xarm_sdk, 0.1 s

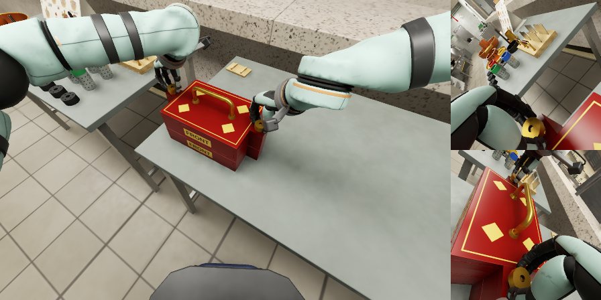R 505 -69 138, -1 0 -100, 89 45 -1, 25, tips 12 21 104, 20 58 105, 6 59 105. L 644 179 138, 0 -1 -100, -55 -84 1, 24, tips 14 -20 105, 21 -56 106, 5 -57 106. Base. Camera 203 2 472, 56 3 -83, 4 -100 -1
right.set_servo_cartesian([505.3, -69.3, 137.7, -179.5, -0.3, 117.1])
right.set_gripper_position(261)
right.move_thumb(12.3, 21.1, 104.3)
right.move_index(20.3, 57.7, 105.3)
right.move_middle(5.8, 59.1, 105.3)
left.set_servo_cartesian([644.0, 179.5, 137.7, 179.6, 0.0, -33.3])
left.set_gripper_position(254)
left.move_thumb(14.1, -19.6, 104.9)
left.move_index(20.6, -56.2, 106.1)
left.move_middle(5.1, -56.5, 105.9)
base.move(0.0, 0.0, 0.0)

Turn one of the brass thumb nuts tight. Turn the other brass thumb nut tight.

right.set_servo_cartesian([506.2, -66.7, 138.4, -179.9, -0.2, 91.1])
right.set_gripper_position(104)
right.move_thumb(13.3, 27.1, 103.3)
right.move_index(19.3, 55.7, 105.3)
right.move_middle(4.7, 55.1, 104.2)
left.set_servo_cartesian([643.9, 182.0, 137.0, 179.5, 0.0, -58.8])
left.set_gripper_position(84)
left.move_thumb(13.1, -29.6, 102.9)
left.move_index(19.6, -52.2, 104.1)
left.move_middle(5.1, -52.5, 103.9)
base.move(-0.1, 0.0, 0.0)
